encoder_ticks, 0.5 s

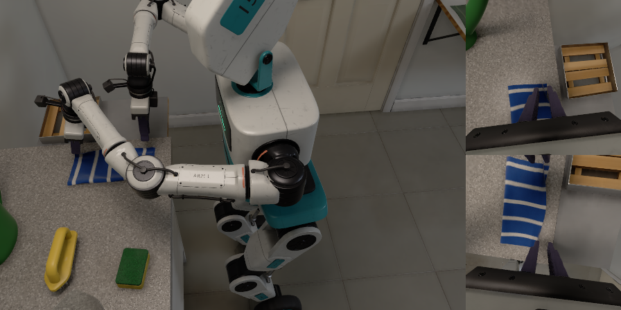R joints 106 46 -94 126 -81 87 -92, 367 -146 54, 10 4 -99, -13 -99 -5, 22. L joints 89 -10 -74 54 -109 86 -122, 572 -133 63, 27 -18 -95, -10 -98 16, 23. Torso joints 329. Base. Camera 267 755 1021, -12 -61 -78, -98 20 -1
3257,2569,983,3486,1122,3032,1000,22,3063,1930,1208,2660,802,3025,660,23,329,0,0,2048

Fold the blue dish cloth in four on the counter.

3262,2517,979,3381,1180,3073,1141,22,3119,2057,1222,2776,886,3196,634,23,329,0,0,2048
